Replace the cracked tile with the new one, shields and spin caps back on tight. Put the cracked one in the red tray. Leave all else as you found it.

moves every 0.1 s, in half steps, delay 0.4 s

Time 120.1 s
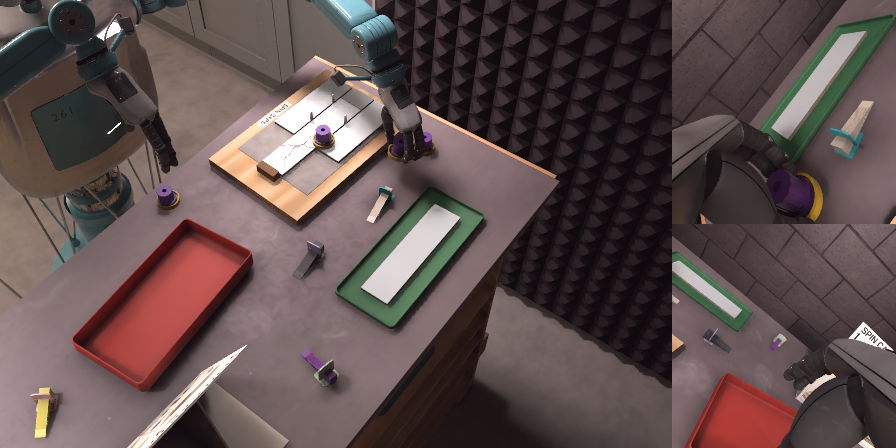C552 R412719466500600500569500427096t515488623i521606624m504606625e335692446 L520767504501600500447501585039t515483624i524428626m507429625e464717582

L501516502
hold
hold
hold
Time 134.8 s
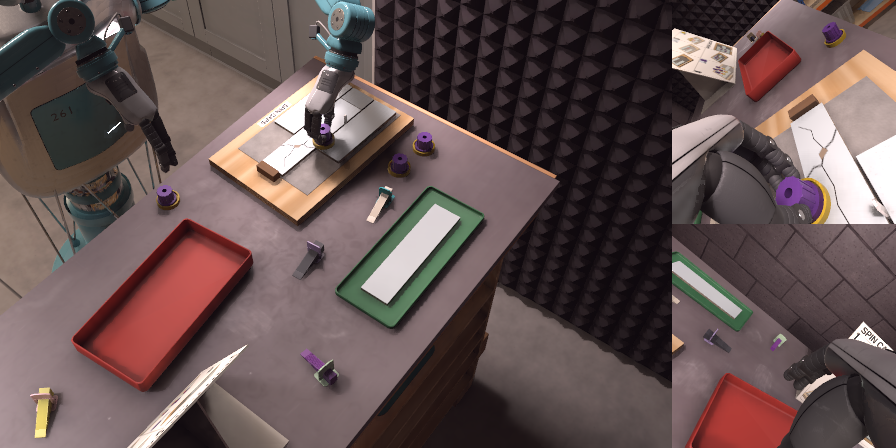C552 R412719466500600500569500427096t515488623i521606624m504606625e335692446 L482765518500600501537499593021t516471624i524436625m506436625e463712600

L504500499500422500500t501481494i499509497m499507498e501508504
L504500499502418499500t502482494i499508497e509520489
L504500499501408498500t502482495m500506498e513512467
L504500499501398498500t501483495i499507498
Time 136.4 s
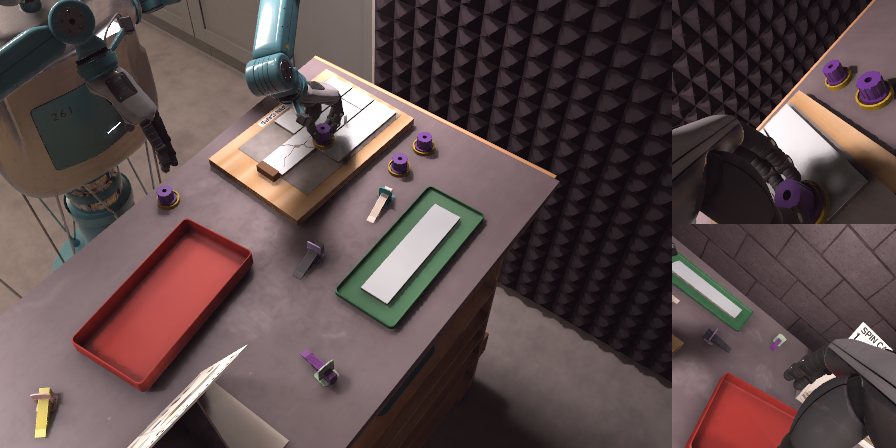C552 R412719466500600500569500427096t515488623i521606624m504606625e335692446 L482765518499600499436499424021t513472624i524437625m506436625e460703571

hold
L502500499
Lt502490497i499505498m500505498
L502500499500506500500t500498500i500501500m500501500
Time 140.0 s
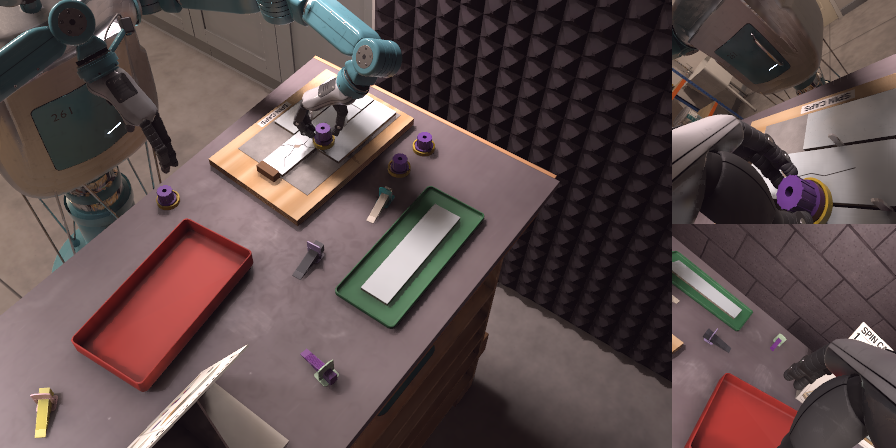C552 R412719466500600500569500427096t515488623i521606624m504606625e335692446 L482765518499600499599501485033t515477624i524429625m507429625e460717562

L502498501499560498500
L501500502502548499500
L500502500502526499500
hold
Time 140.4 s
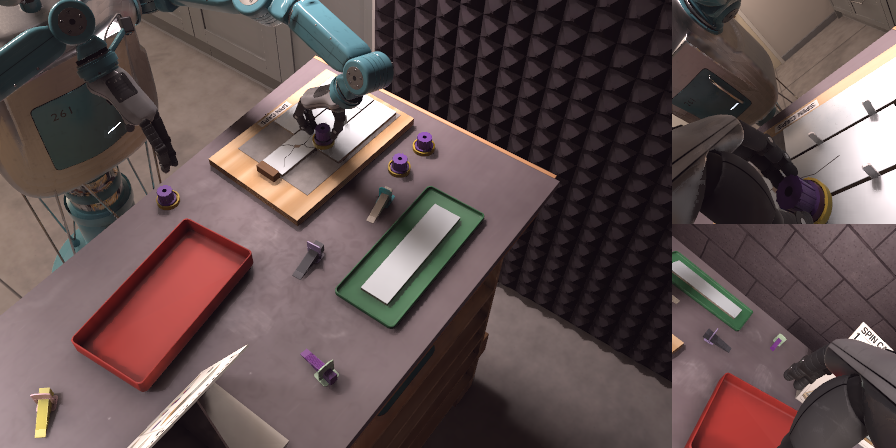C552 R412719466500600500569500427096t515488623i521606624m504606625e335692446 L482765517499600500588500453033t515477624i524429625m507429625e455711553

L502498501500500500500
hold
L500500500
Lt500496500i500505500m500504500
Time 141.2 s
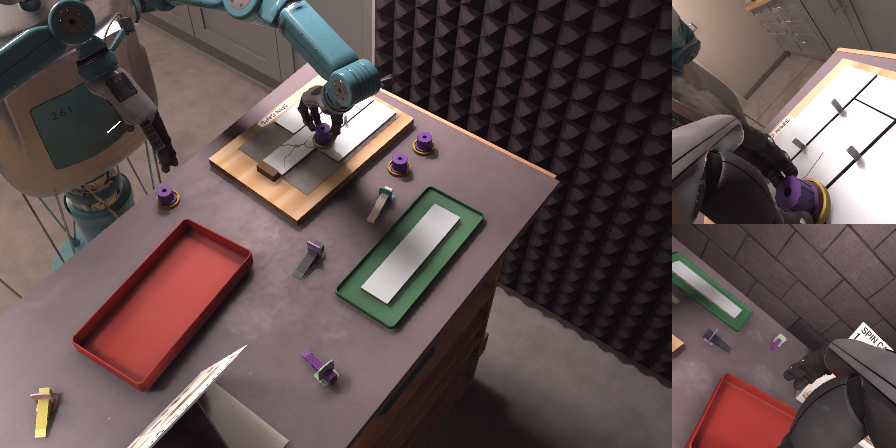C552 R412719466500600500569500427096t515488623i521606624m504606625e335691446 L482765518500600500571500430032t515477624i524430625m507430625e452708549

Lt500499500m500499500
Lt501489497i499508498m499506498
Lt503476492i498515496m499513495
Lt503475490i498516495m499514494
Lt502479493i498513496m500511496
L500500500500486500500t502481494
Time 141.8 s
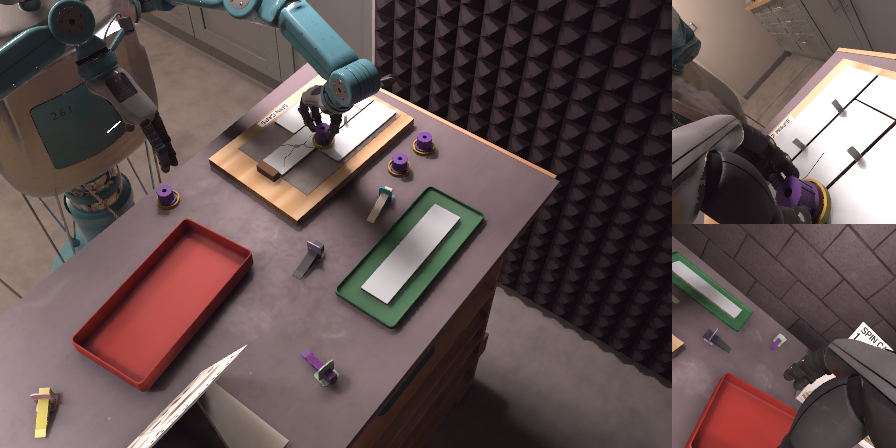C552 R412719466500600500569500427096t515488623i521606624m504606625e335691446 L482765518500600500571500430025t515472624i524433626m506432625e452708549

L500500500500460500500i498512497m500510497
L500500500500432500500t502483495i498511497m500509497
L500502500500412500500t502485495i499510497m500508497e531508555
L500502500500400500500e542506590
L500502500500396500500t502484495e545510614
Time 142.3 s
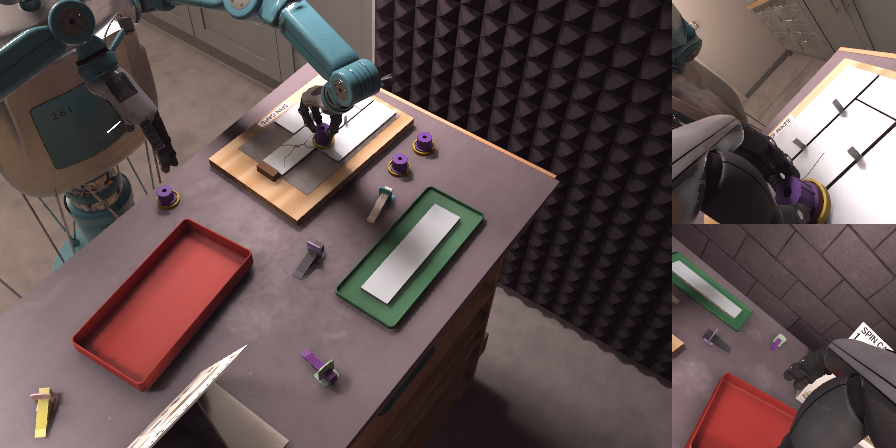C552 R412719466500600500569500427096t515488623i521606624m504606625e335691446 L482765518500600500574500433020t515470624i524435625m506435625e452709549

L502502499499396498500t502481494i498510497m500509497e536512627
L502500499499396498500t502479493i498511496e525516630
L501500498498394499500m499510496
L502500499498394499500t503479493
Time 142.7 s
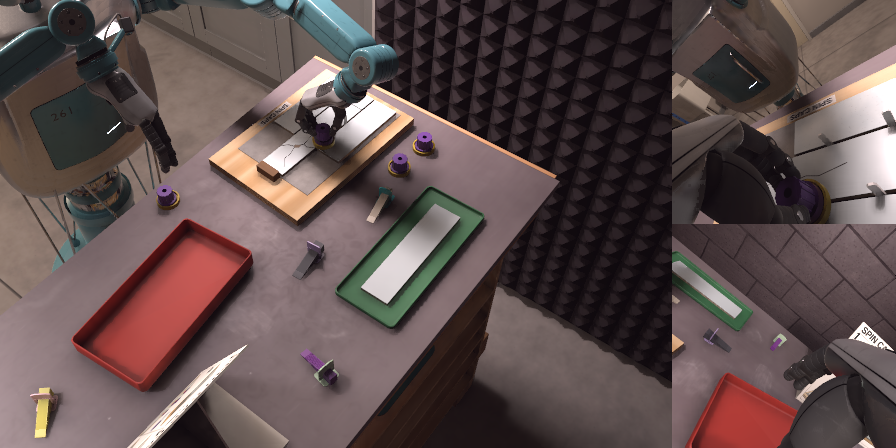C552 R412719466500600500569500427096t515488623i521606624m504606625e335692446 L482765518500600501600500497020t515471624i525436625m506435625e461711567

L502500499498396501500
L501500498498396501500
L501500498499400498500e480484573
L501500498498408499500
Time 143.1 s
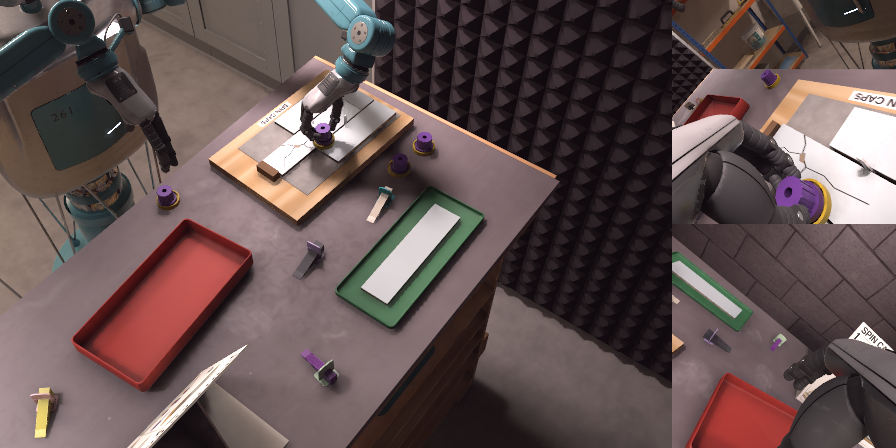C552 R412719466500600500569500427096t515488623i521606624m504606625e335692446 L482765518500600501580499560020t515471624i525436625m507436625e464713587

L501500498498416499500
L501500498498420501500
L501500498500422500500t501479493i497511497m500508497e499500502
L501500498500420500500e506514492
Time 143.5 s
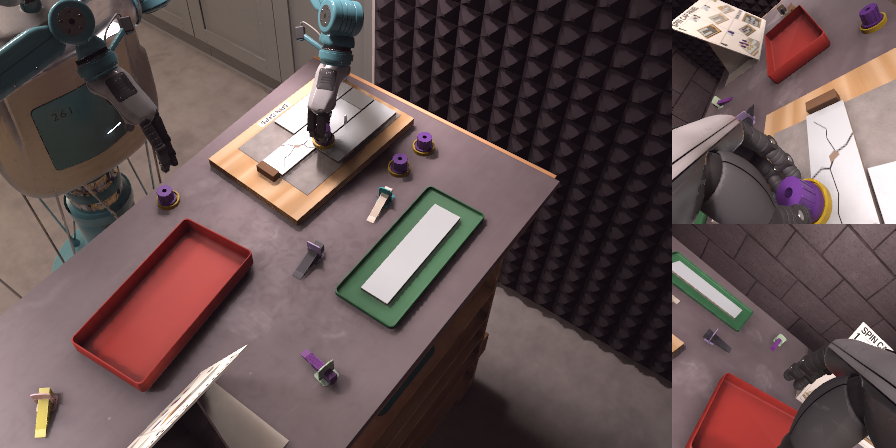C552 R412719466500600500569500427096t515488623i521606624m504606625e335692446 L482765518500600501517499599020t516471624i525436625m506436624e461711606

L504500499500410500500e511514476
L504500499501400498500i498509497m500507497
L504500499501394498500
L504500499501392498500t503480494m500507498e508466410
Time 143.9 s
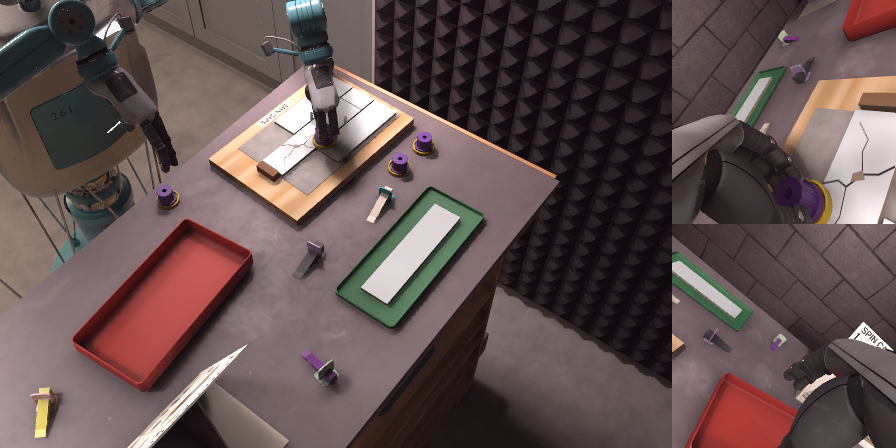C552 R412719466500600500569500427096t515488623i521606624m504606625e335692446 L481765518500600500458500591020t515472624i524437625m506437624e459709611

L504500499501394498500
L504500499502394499500e497474394
L504500499502394499500t504480494i499508498e489474397
L502500499504394499500t504481494m500507497
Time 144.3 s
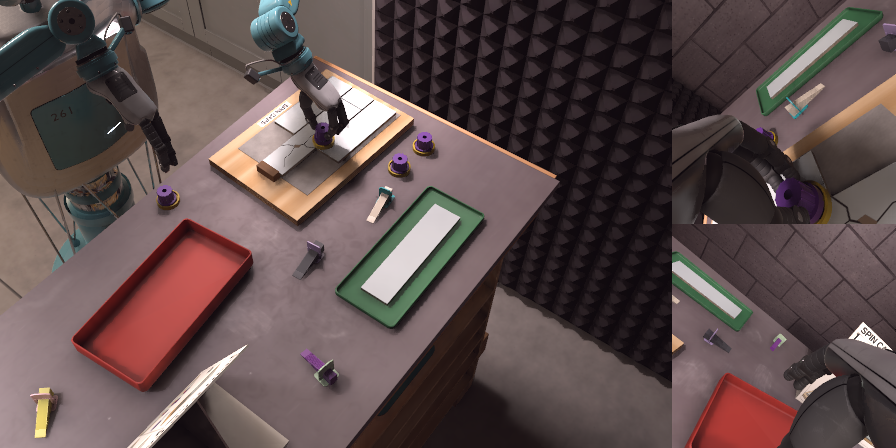C552 R412719466500600500569500427096t515488623i521606624m504606625e335692446 L481765518499600500409499542020t514472624i523436625m506436624e462708602

L502500499504394499500
L502500499502394499500t505482495e481502416
L502500499502394499500e479500423
L500500500502404501500e478498434
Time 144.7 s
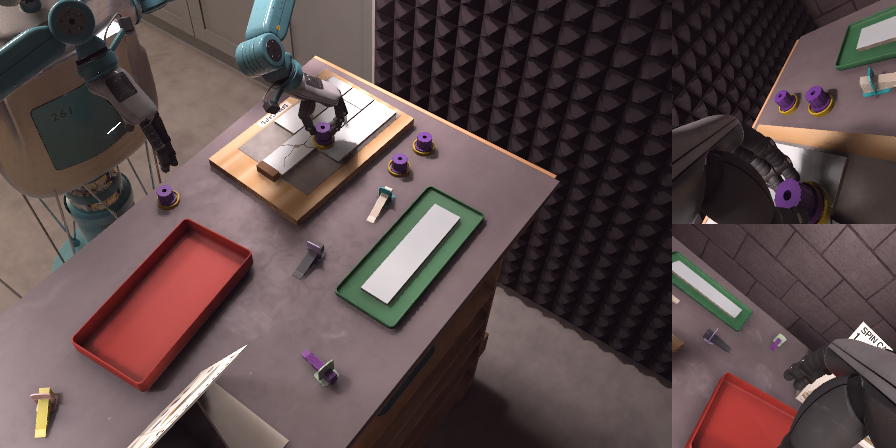C552 R412719466500600500569500427096t515488623i521606624m504606625e335692446 L482764518500600499409499457021t513472624i523437625m506436625e460702577

L500500500502442501500
hold
hold
hold
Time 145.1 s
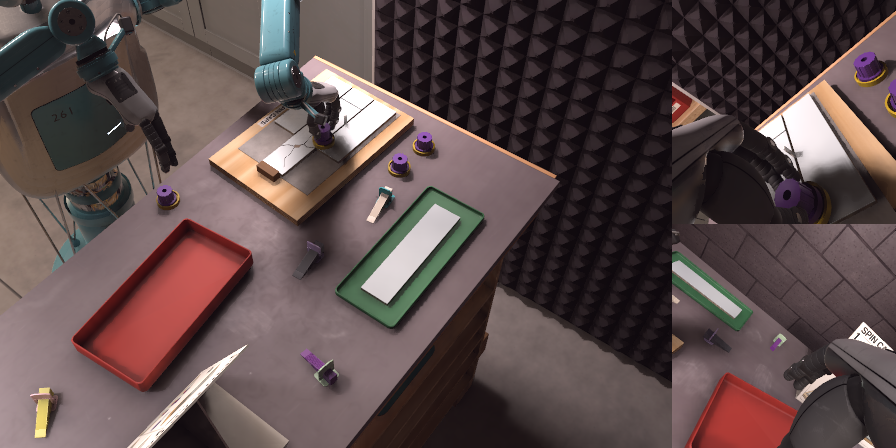C552 R412719466500600500569500427096t515488623i521606624m504606625e335692447 L482764518500600499457499410021t512472624i523437625m506435625e458703564

L501500498500504500500t504488497i499506498m500505498
L501500498500510500500t501496499i500502499m500502499
L502500499501522502500t500501500i500499500m500499500
L502500499502536501500t500502500i500499500m500499500
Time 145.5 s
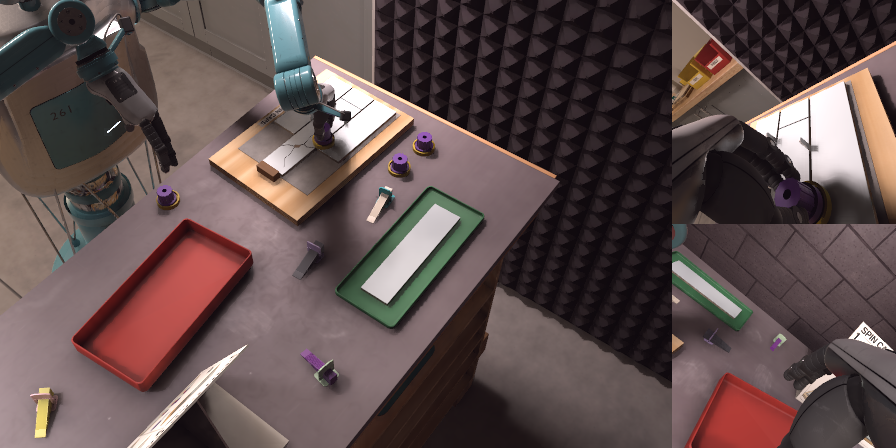C552 R412719466500600500569500427096t515488623i521606624m504606625e335691446 L482764518500600500481500402021t513471624i523436625m506435625e456703560

L502500499502564499500t500502500i500498500m500498500e504480534
L500500500500592500500t500502500i500498500m500498500
L498500501501604502500t500504500i500496500m500497500e509474570
L499498502501606502500i500497500m500498500
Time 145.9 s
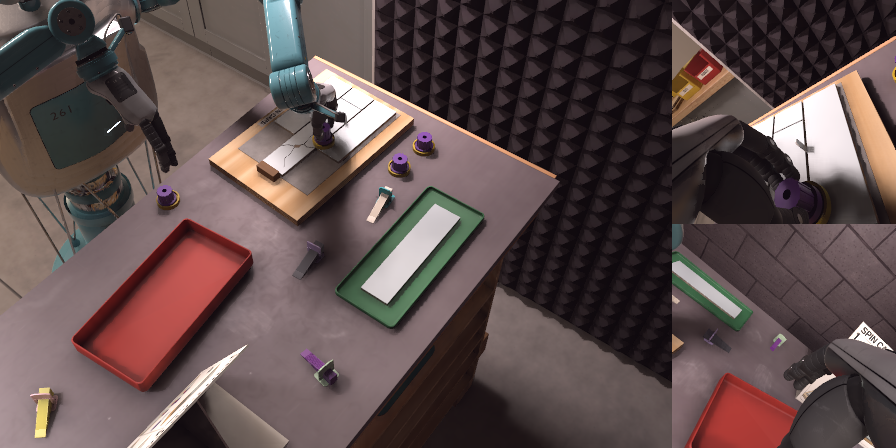C552 R412719466500600500569500427096t515488623i521606624m504606625e335691446 L482764518500600500466500406024t513473624i524435625m506433625e456702562

L499500502501606502500t500502500e516506593
L500502500500604500500t501500500i500499500
L500502500500604500500t502500500i500499500
L500500500500606500500
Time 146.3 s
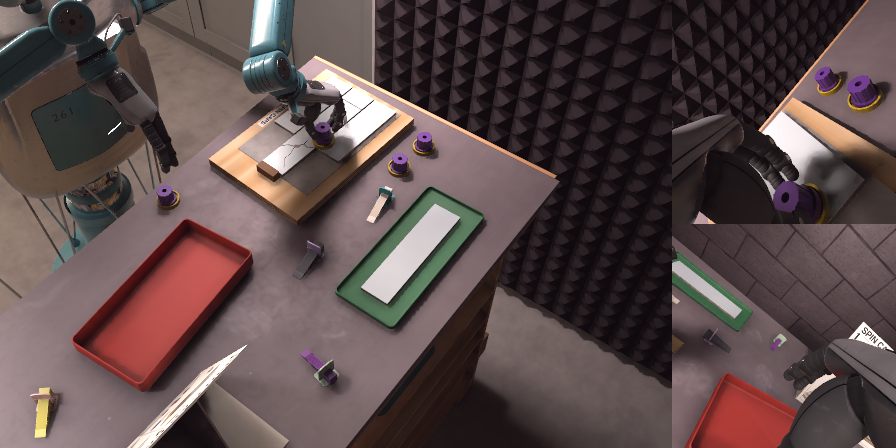C552 R412719466500600500569500427096t515488623i521606624m504606625e335692446 L482764517500600500417500444030t513476624i524432625m506431625e458698571

L501500502499606502500
L501500502499604502500m501499500
L501500502501598502500
L502500501500590500500e493522540
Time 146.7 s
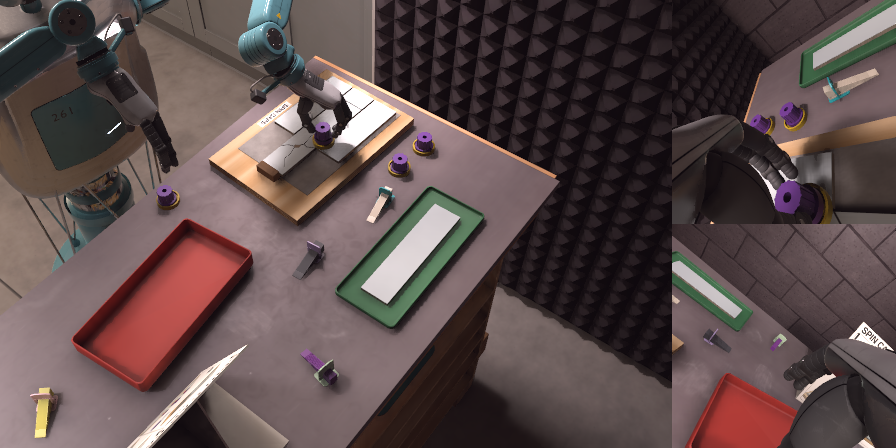C552 R412719466500600500569500427096t515488623i521606624m504606625e335692446 L482764518500600501402500519032t514477624i524430625m506430625e460701592

L502502499499586502500
L502500499499586502500e507530502
Re500500500 L502500499500588500500e512540486
L502502501500592500500
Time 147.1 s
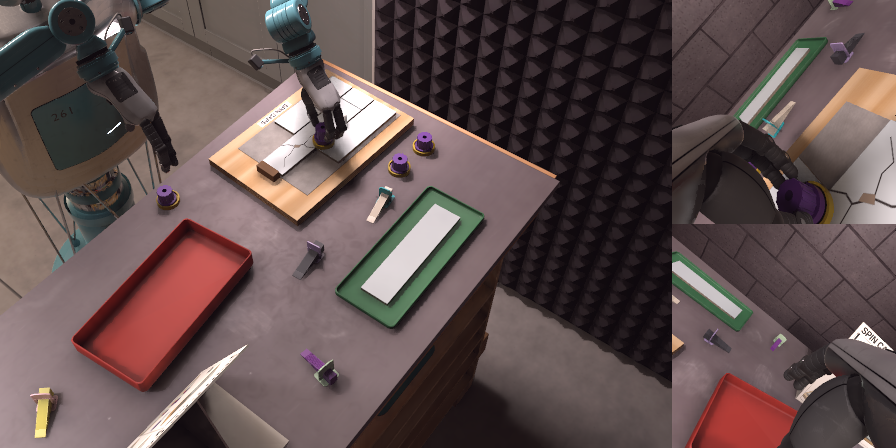C552 R412719466500600500569500427096t515488623i521606624m504606625e335692446 L482764518500600501442499581033t515477624i524430625m507429625e460709609

L500502500501598502500
L499500498500604500500
L499500498500608500500
L500500500500608500500
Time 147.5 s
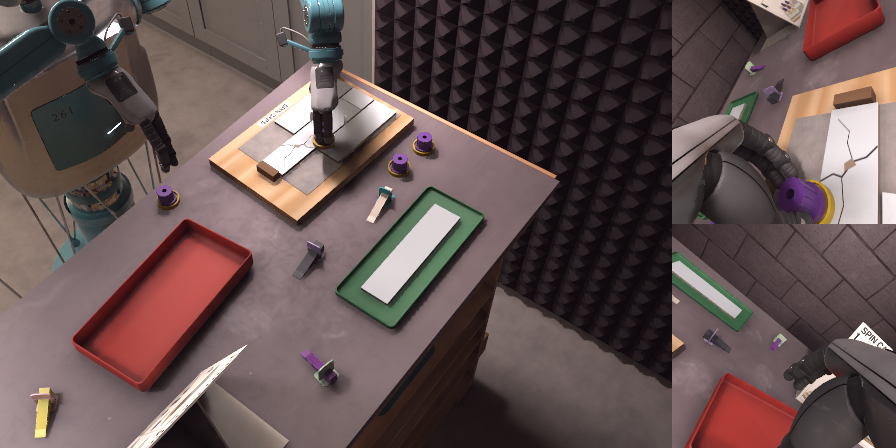C552 R412719466500600500569500427096t515488623i521606624m504606625e335692446 L482764518500600501510499599033t515477624i524430625m507429625e462716608

L498500501500606500500
L498502499502606499500e490496378
L499502498502604499500
L500498500502584499500
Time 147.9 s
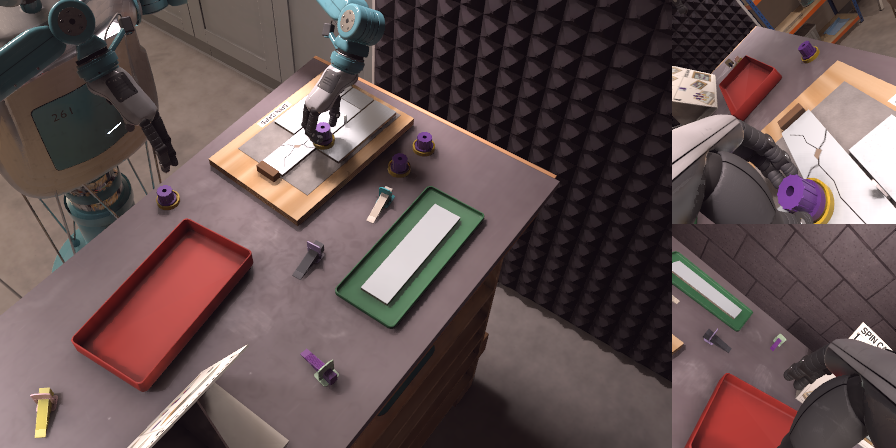C552 R412719466500600500569500427096t515488623i521606624m504606625e335692446 L482764518500600500571500571033t515477624i524430625m507429625e464718595

L498500501504562499500e477482430
L500500500503552497500e474464441
L500498500501548498500e470454444
L500500500502550499500e464460442
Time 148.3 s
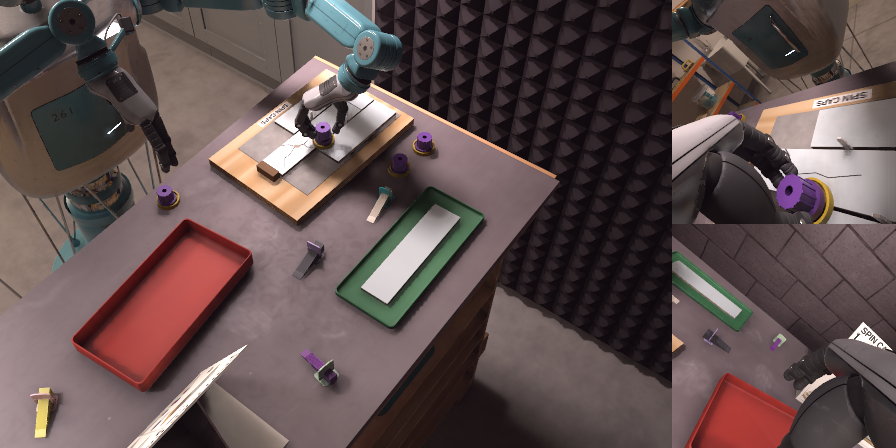C552 R412719466500600500569500427096t515488623i521606624m504606625e335692447 L482765517499600498600501503033t515477624i524430625m507429625e463719570

L502498501499554498500e470466449
L502498501499558498500
L501500502500554500500
L501500502502534499500
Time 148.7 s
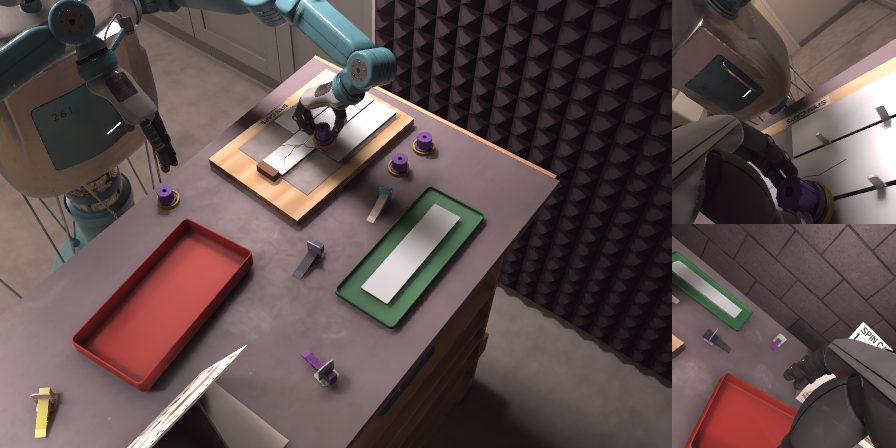C552 R412719466500600500569500427096t515488623i521606624m504606625e335692447 L481765518499600500594501465033t515477624i524430625m507429625e457713557

hold
L500500500500502500500
hold
hold
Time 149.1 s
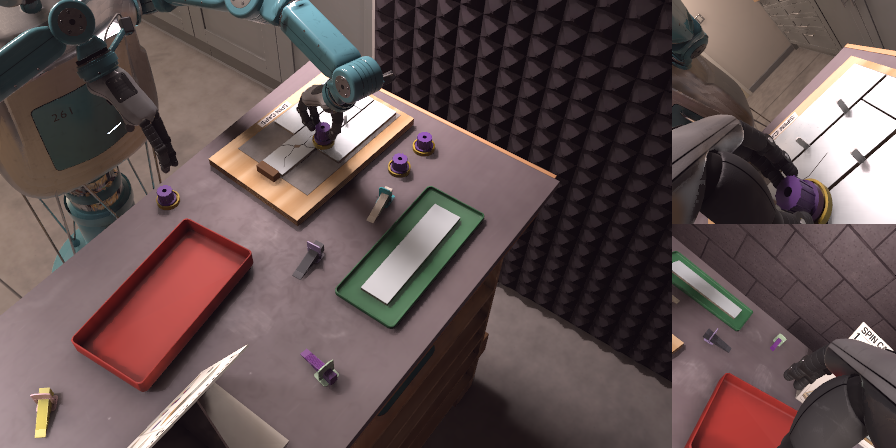C552 R412719466500600500569500427096t515488623i521606624m504606625e335692446 L482764518500600499573500432033t515477624i524430625m507429625e452708549

Lt500498500i500503500m500503500
Lt500496500i500505500m500505500
Li500505500
Lt500497500i500503500m500505500
Lt500497501i500499500m499500500
Li500499500m500499500
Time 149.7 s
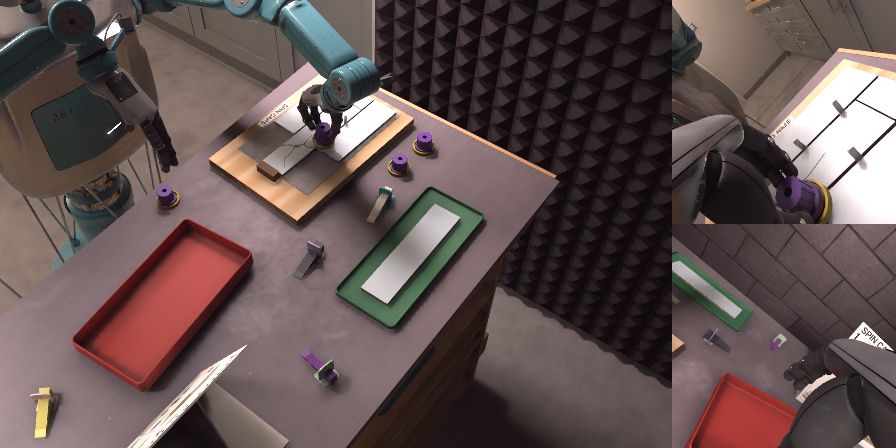C552 R412719466500600500569500427096t515488623i521606624m504606625e335692446 L482764518500600500571500430030t515476624i524431625m507431625e452708549

Lt501495499i499505499m500504499
Lt502482494i498512497m500512496
L500502500500496500500t503471488i498518495m499518493
L500500500500470500500t503473489i498516495m499515493
L502500499500442500500t503476491i498513496m499513494
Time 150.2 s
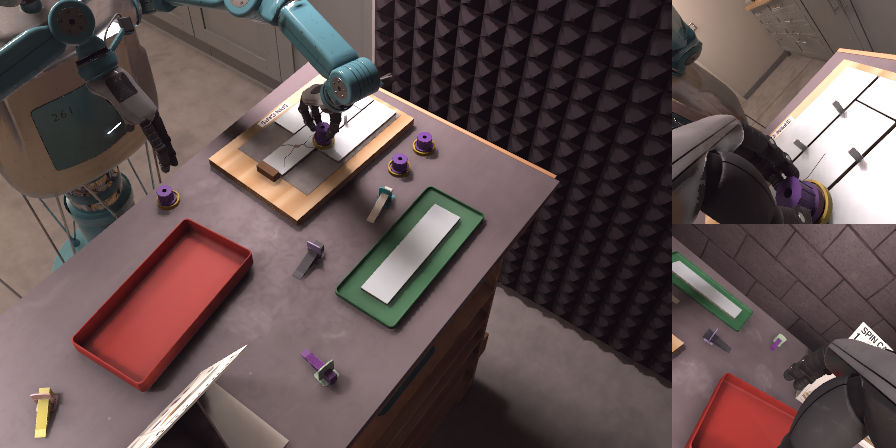C552 R412719466500600500569500427096t515488623i521606624m504606625e335692446 L482764518500600500571500430025t515472625i524432626m506433626e452708549

L502500499500418500500t502478492i498512496m499512495
L502500499500404500500t502481494i498511497m499511496e534506571
L500500500500398500500t502483494i498510497m500510496e543506602
L500502500500396500500t501485495i498509497m500509497e538506624
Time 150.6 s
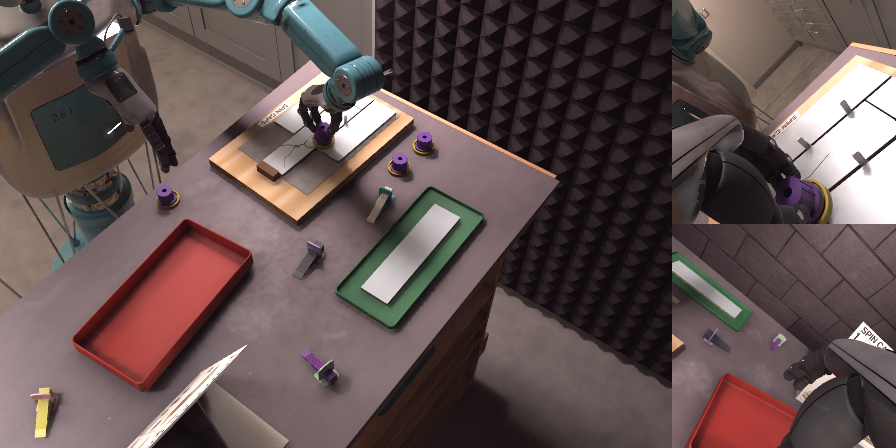C552 R412719466500600500569500427096t515488623i521606624m504606625e335692446 L482764518500600500581500441020t515470624i524435625m506436625e453709550

L502500499499394498500t501486495i498508497m500508497e532516632
L502500499499394498500t501486496e519518632
L502500499498394499500t502483495i499509498
L502498499498396499500t502479493i499511497m500510496
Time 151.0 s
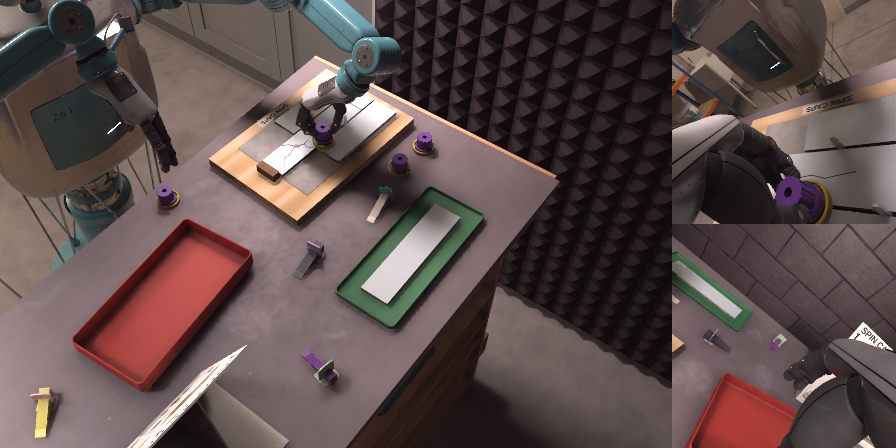C552 R412719466500600500569500427096t515488623i521606624m504606625e335692446 L482764518500600501600500508021t515471624i524435625m506436625e459710564

L502500499498396501500t502477492i498512496m499511495
L502500499500396500500t501476492i498513496m499512495e480486579
L501500498499404498500t501477492m499511496
L501500498498414499500
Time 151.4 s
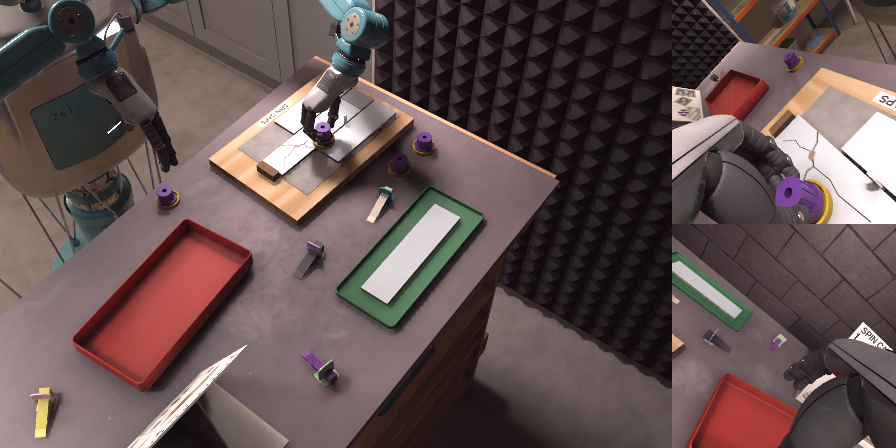C552 R412719466500600500569500427096t515488623i521606624m504606625e335692446 L482764518501600501565499576021t515471624i524435625m506436625e464713591

L502500499498420501500t501478493i498510497m500509497
L502500499500422500500t501479494i498509498e496494507
L502500499500422500500t501482495i498508498m500508498e502510501
L504500499500412500500t502483495i498507498m500507497e510516484
